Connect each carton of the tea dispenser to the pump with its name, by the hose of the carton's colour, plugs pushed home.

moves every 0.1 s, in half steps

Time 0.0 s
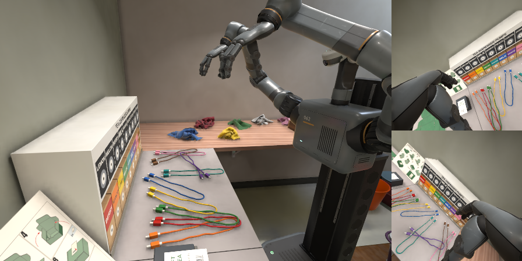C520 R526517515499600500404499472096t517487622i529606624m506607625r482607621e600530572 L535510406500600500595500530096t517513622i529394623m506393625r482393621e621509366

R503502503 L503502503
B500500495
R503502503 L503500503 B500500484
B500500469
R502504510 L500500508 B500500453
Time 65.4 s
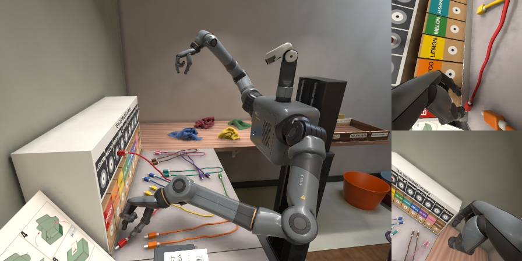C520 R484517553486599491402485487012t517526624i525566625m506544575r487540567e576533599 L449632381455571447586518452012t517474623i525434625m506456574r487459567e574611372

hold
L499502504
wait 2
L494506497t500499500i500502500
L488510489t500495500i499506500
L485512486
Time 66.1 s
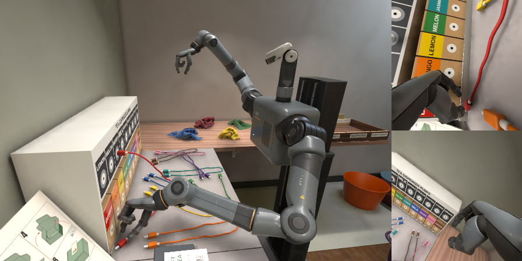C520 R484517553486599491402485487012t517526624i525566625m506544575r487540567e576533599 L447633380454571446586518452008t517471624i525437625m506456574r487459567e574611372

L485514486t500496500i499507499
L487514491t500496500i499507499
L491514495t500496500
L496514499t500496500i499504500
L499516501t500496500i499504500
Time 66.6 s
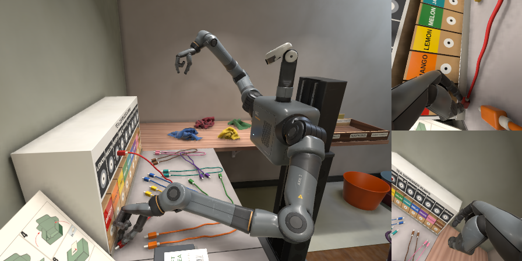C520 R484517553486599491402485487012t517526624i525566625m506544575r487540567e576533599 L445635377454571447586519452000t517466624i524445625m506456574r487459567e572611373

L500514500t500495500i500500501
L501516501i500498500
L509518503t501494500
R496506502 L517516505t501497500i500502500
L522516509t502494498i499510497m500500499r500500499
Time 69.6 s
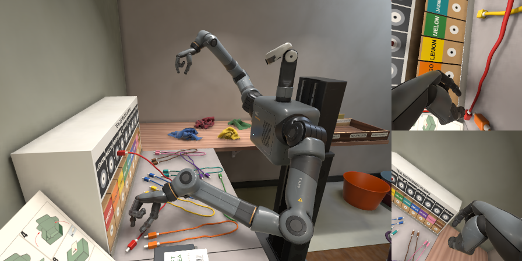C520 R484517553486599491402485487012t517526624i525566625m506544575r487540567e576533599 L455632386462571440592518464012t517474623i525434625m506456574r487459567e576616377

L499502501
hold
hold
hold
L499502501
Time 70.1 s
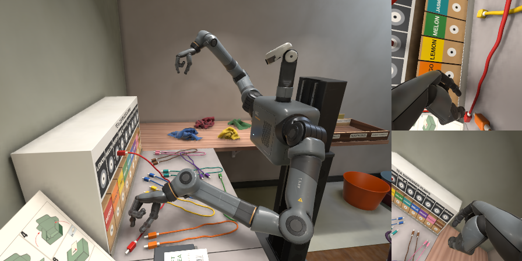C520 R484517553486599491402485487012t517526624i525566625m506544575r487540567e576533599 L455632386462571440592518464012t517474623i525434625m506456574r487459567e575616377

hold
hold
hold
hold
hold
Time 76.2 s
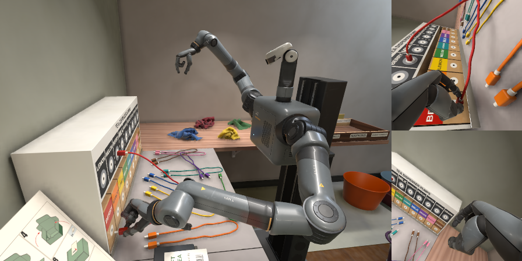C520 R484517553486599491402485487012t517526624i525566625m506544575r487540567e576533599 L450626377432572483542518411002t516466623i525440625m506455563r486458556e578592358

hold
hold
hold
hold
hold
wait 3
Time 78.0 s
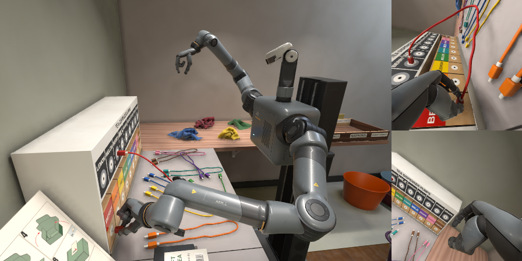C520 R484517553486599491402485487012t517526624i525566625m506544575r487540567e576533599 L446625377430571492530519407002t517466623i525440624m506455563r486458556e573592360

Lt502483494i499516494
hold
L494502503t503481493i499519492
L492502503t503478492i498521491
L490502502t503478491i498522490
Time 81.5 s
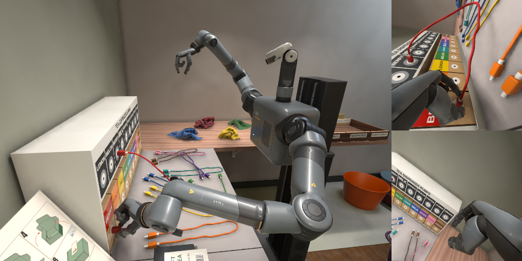C520 R484517553486599491402485487012t517526624i525566625m506544575r487540567e576533599 L445625376430571491531519407012t516474623i525434625m506456572r487459564e571592361

L503500503
L513494504r500500501e517494491
L524488503499500501500r500500501
L537482504496500504500
L550478502493502507500
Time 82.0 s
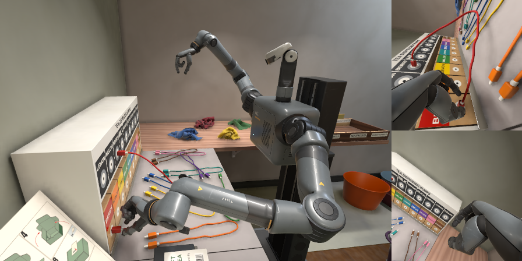C520 R484517553486599491402485487012t517526624i525566625m506544575r487540567e576533599 L449622377429570491530518406012t517474624i525433625m506457574r487460567e577590358

L565476501482504519500
L576480500470506529500
L587500507464506535500
L591524519469504534500e619504501
L585548538481498520500e602520513
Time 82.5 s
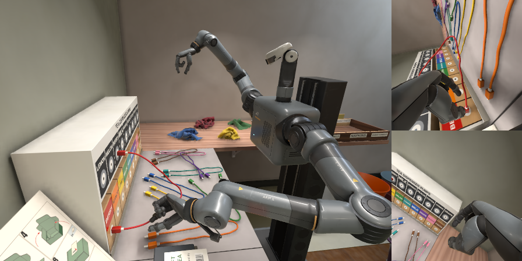C520 R484517553486599491402485487012t517526624i525566625m506544575r487540567e576533599 L470620377414547481523502403012t517474624i525433625m506457574r487460567e602585353

L574560553495490506500e586548528
L554554559515484490500e564580546
L538542560532480475500e536572547
L510528545537478466500e500542527
L487524526536480465500
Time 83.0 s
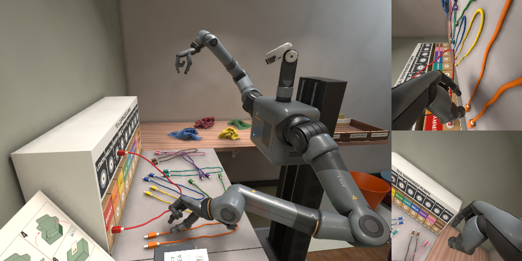C520 R484517553486599491402485487012t517526624i525566625m506544575r487540567e576533599 L483632388426563476541514410012t517474624i525433625m506457574r487460567e614606366

R497506503 L466524510525488476500
L459524500514494488500
L470516500
L486508503
hold
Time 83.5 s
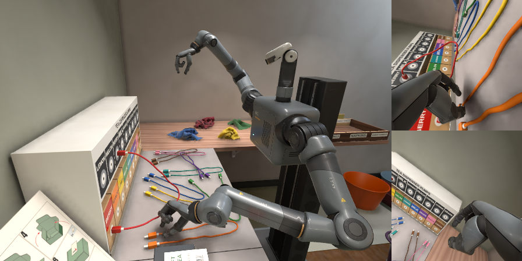C520 R484517553486599491402485487012t517526624i525566625m506544575r487540567e576533599 L476636388433571480546519413012t517474624i525433625m506457574r487460567e605609366

hold
hold
hold
hold
hold
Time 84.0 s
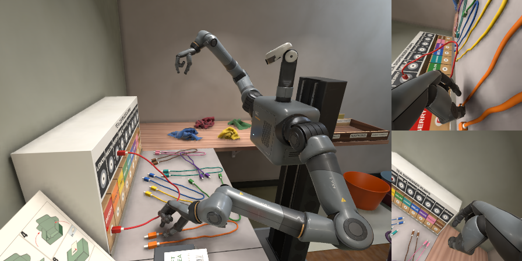C520 R484517553486599491402485487012t517526624i525566625m506544575r487540567e576533599 L476636388432571479546519413012t517474624i525433625m506457574r487460567e605609366

hold
hold
hold
L493500493t500498500i500501500
L484498482t500494500i500504500
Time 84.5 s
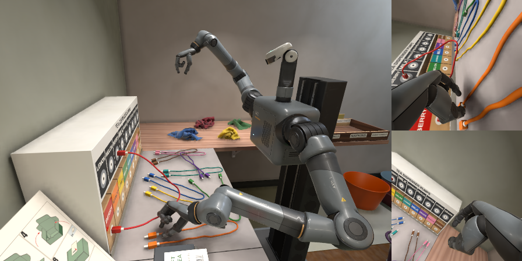C520 R484517553486599491402485487012t517526624i525566625m506544575r487540567e576533599 L475636386432571479546519413011t517473624i525434625m506457574r487460567e605609366

L478498474
L475498471t500494500i500504500
L478498474t500495500i500504500
L482498478t500495500i500504500
L487504485t500495500i500505500
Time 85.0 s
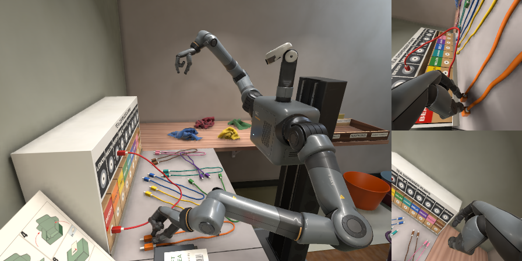C520 R484517553486599491402485487012t517526624i525566625m506544575r487540567e576533599 L470635378432571480546519413000t517464624i525440625m506457574r487460567e600604362

L491512492t500495500i500505500
L496518499t500495500i500505500
L497522503t500494500i500505500
L489522503t500497500i500503501
L479518502t502496499i500501500
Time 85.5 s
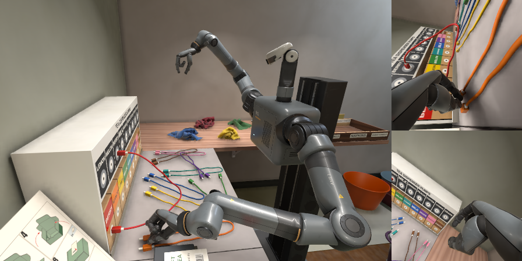C520 R484517553486599491402485487012t517526624i525566625m506544575r487540567e576533599 L468636376432570479546519413000t514457624i524446625m506457574r487460567e598604362

L473516500t503494498i499508497m500500499r500500499
L473514500t505482493i498521490m500500498r500500498
L483514501t506473489i498525486m500500497r500500497
L492512503500500497500i498523487m500500497r500500497
Li499518490m500500497r500500497
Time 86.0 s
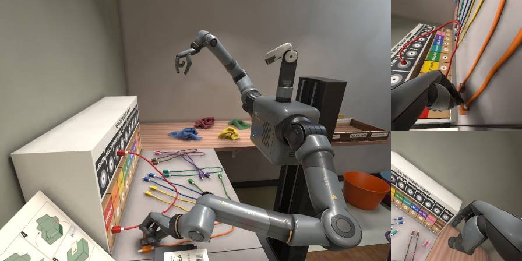C520 R484517553486599491402485487012t517526624i525566625m506544575r487540567e576533599 L463638375433571480546519413000t512450622i523457622m506455572r487460564e593604362

Lt508479491m500500497r500500497
Lt508480491r500500497
Lm500500497r500500497
Lr500500497
Lm500500497r500499497
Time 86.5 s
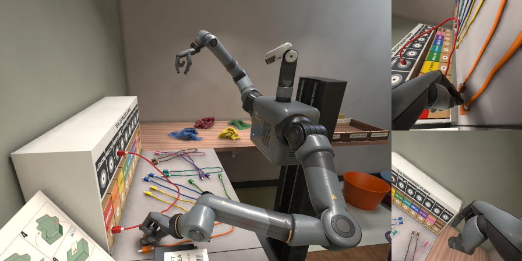C520 R484517553486599491402485487012t517526624i525566625m506544575r487540567e576533599 L463638375433571480546519413000t512450622i523457622m506453571r487460559e593604362

Lm500500497
Lr500499499
Lm500500497r500499499
Lm500500498r500499499
L503494506t507486494i499511494m500501499r500499501
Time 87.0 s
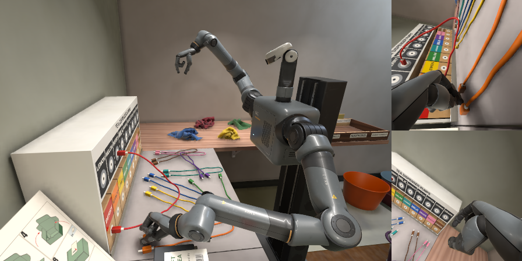C520 R484517553486599491402485487012t517526624i525566625m506544575r487540567e576533599 L463637375433571480546519413000t512449622i523456622m506452569r487458557e593604362

L504482507t504504500i500495500m500501500r500501505
L513484518t502519502i502482503m500503503r500503507
L527496533t501523502i502479503m500502503r500502507
L538508544499498499500t502521502i502480503m500502504r500500506
L544510549t504512501m500502504e547516511
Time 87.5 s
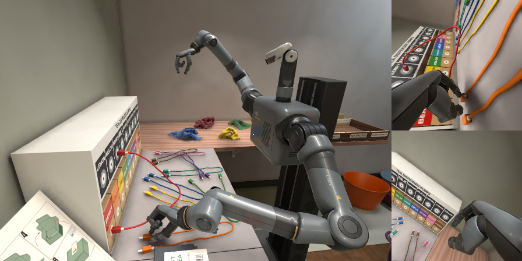C520 R484517553486599491402485487012t517526624i525566625m506544575r487540567e576533599 L470635381433571478547518414009t514471623i525436625m506455573r487460566e598605362

L541512547
L533510538
L521508528
L509506517
L503504508501500499500
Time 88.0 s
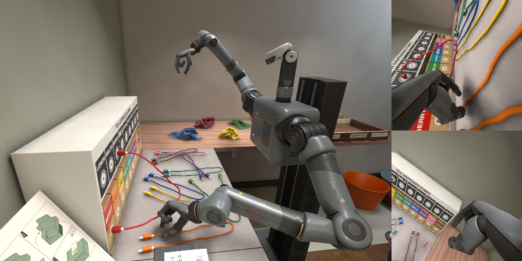C520 R484517553486599491402485487012t517526624i525566625m506544575r487540567e576533599 L476637388433571478547518414012t517474624i525433625m506457575r487459567e605609366

hold
L500502506
hold
hold
hold
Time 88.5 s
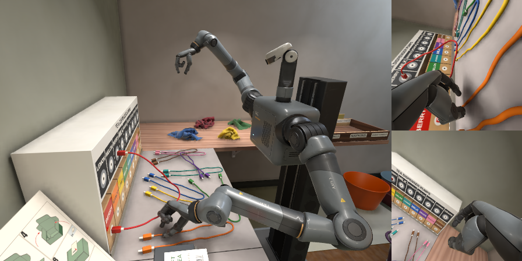C520 R484517553486599491402485487012t517526624i525566625m506544575r487540567e576533599 L476637388433571479547519414012t517474624i525433625m506457575r487459567e605609366

hold
hold
L476500497499504499500
L454498487499508499500
L449502485500508500500
L457510490500506500500
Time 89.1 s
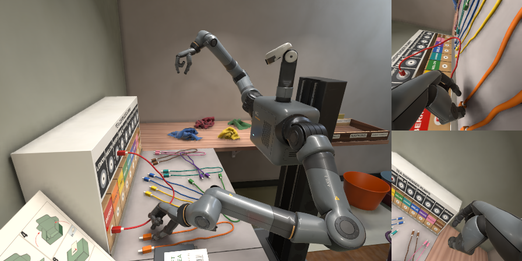C520 R484517553486599491402485487012t517526624i525566625m506544575r487540567e576533599 L468637385432571482543518412012t517474624i525433625m506456575r487459567e597606363

L473516497
L487522502
L494518503
L499512504
hold
hold
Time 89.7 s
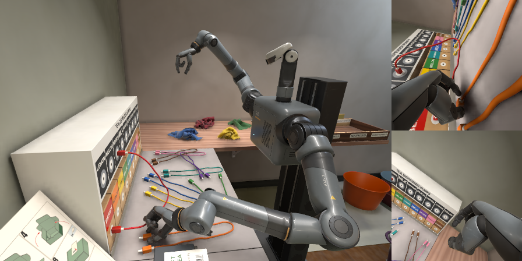C520 R484517553486599491402485487012t517526624i525566625m506544575r487540567e576533599 L465639384432571482543518411011t515473623i525433625m506456575r487459567e593606363

Lt502501500
Lt503502500m500499499
hold
Lt503502501
Lt503500501i500502500
Lt502497501i500504500m500501501
L500508506t502496500
Lt502495500i500504500
Lt502495500i500504500
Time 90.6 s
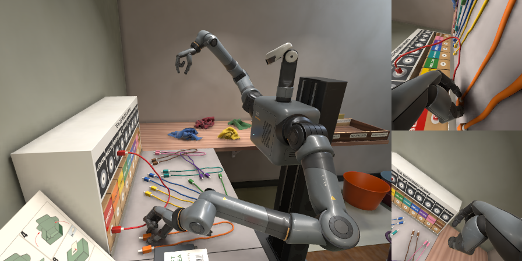C520 R484517553486599491402485487012t517526624i525566625m506544575r487540567e576533599 L465639384432571482543518411008t515471623i525437625m506456575r487459567e593606363

Li500504500
Lt501496500i500505500
Lt501497499i500503499
Lt502489497i499510496m500500498r500500498
Lt502483494i498517493m500500497r500500497
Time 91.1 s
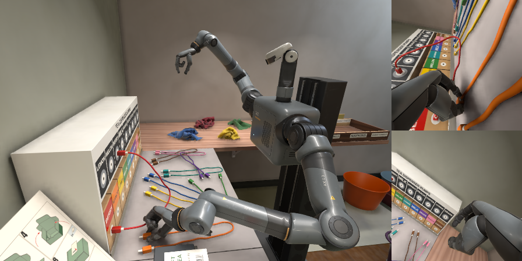C520 R484517553486599491402485487012t517526624i525566625m506544575r487540567e576533599 L465639384432571482543519411002t516467623i525439625m506456575r487459567e593606363

Lt502481494i498520493m500500497
Lt503482494m500500497r500500497
Lm500500497r500500497
L500508503i499519492m500500497r500500497
Lm500500497r500500497
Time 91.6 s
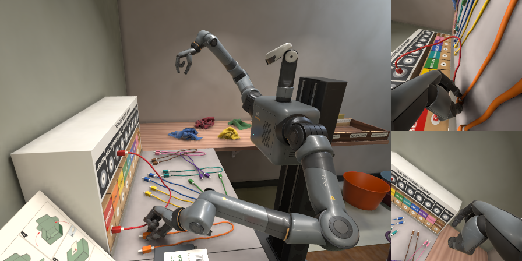C520 R484517553486599491402485487012t517526624i525566625m506544575r487540567e576533599 L465639384432571482542519411000t514465623i525441625m506456570r487459562e593606363

L504496498
L508478491t505482494m500500497r500499497
L522462482500506500500t505486496i499516494m500500497
L540454477500514500500t504491498i499510496m500500497r500499498e537454472
L561456494500520500500m500500497r500499498
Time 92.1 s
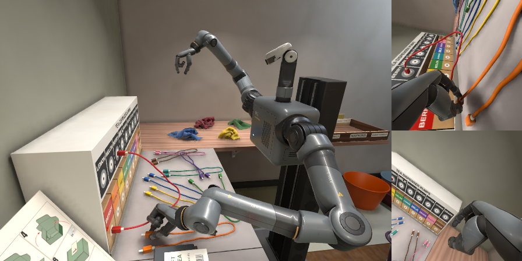C520 R484517553486599491402485487012t517526624i525566625m506544575r487540567e576533599 L469632379431571485539519410001t514466623i525441625m506456565r487458558e598599359

L577462520500524500500t504488497i499512496m500499498
L582464544500522500500t504486496i499514495r500499499
L576460557500518500500t504484495i499516494
L569456564500514497500t504483494i498518492
L563454570500512497500t504482494i498519492
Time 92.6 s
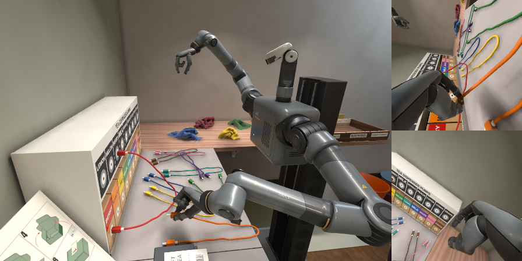C520 R484517553486599491402485487012t517526624i525566625m506544575r487540567e576533599 L490620390429571498522519404001t514465623i525441625m506455563r486457556e613592357

L562458574499514499500
L561464576500514500500
L548478566500514500500t506482494e534504513
L529496551499514499500e520508511
L516506542499512499500t506483494e512514511
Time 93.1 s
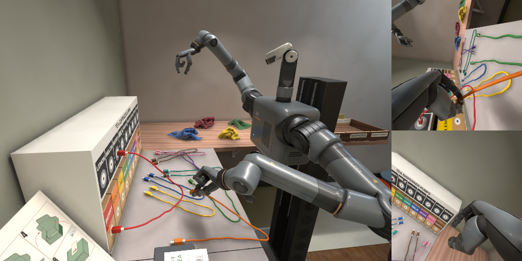C520 R484517553486599491402485487012t517526624i525566625m506544575r487540567e576533599 L504612407430571507509519402000t513465623i525441625m506455563r486457556e621588358

L513508539501512499500t506488496i499513495e510472493
L513508542500512497500t505492498i499509497e496382466
L512504549499512499500e473336467
L506502549499510499500t504489497i499511496e468382487
L500504533499506499500t503487496i499513495e493464499
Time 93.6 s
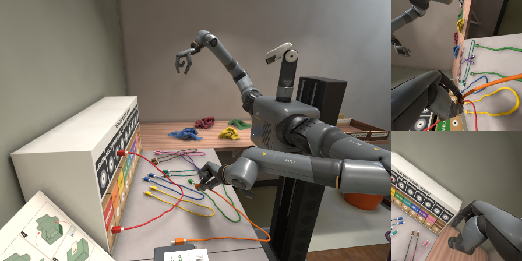C520 R484517553486599491402485487012t517526624i525566625m506544575r487540567e576533599 L507613418431571515499519402002t515467623i525441625m506455563r486457556e612556351

L496502516t503490498i499509497
L497502506
hold
hold
L497500506497500500500
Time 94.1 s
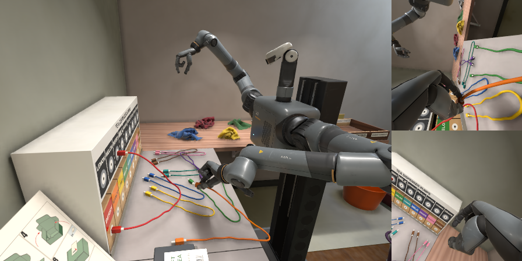C520 R484517552486599491402485487012t517526624i525566625m506544575r487540567e576533599 L508613420432571516497519402002t515466624i525441625m506455563r486457556e610553352

hold
L496502504
hold
hold
hold
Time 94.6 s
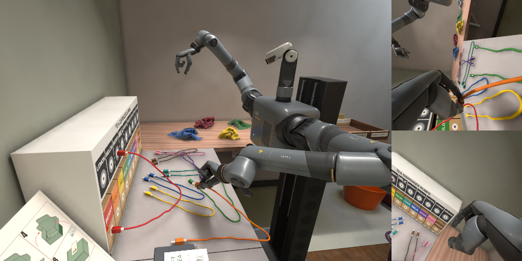C520 R484517553486599491402485487012t517526624i525566625m506544575r487540567e576533599 L507613420432571516497519402002t515466624i525441625m506455563r486457556e610553352

hold
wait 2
L473486502500502497500
L449472505501506496500
L440468512501506496500t502490497i499510496
L441468516501506496500t502491497i499509497e464548491
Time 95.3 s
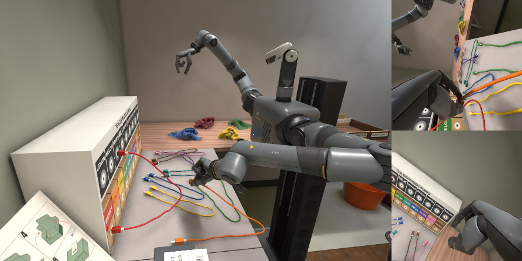C520 R484517553486599491402485487012t517526624i525566625m506544575r487540567e576533599 L502609419434573518495519402002t515466624i525441625m506455563r486457556e603551351

L441466519501506496500e466572490
L440466532501504496500t503490497i499510496e456582492
Re470492494 L434466548500500494500t503488497i499512496e441576499
L429464562500496494500t504486495i499515494e429558505
L428464572501492496500t504484495i499516494e427538511
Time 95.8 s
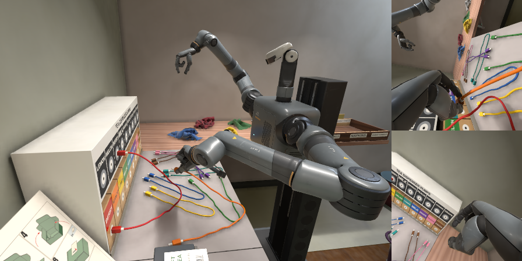C520 R484517552486599492402485487012t517526624i525566625m506544575r487540567e576533599 L485599427438576519495521402001t514466623i525441625m506455563r486457556e585566351

L428464575500488497500t504482494i499518492
L428462575500484500500t504482494i498519492
L426462573499480501500
L429464573499476504500t505482494
L430462575497472506500
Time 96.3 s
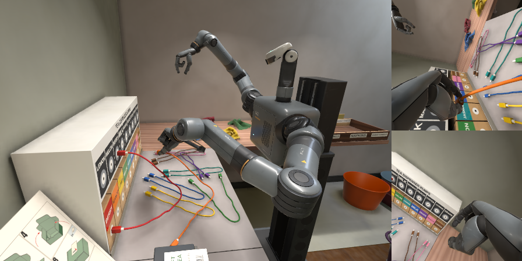C520 R484517553486599492402485487012t517526624i525566625m506544575r487540567e576533599 L468590443437577510508519402001t513465623i525441625m506455563r486457556e558573361

L432462576497466506500
L429464570496462507500
L423470554497464509500
L422480534497470509500
L433490514
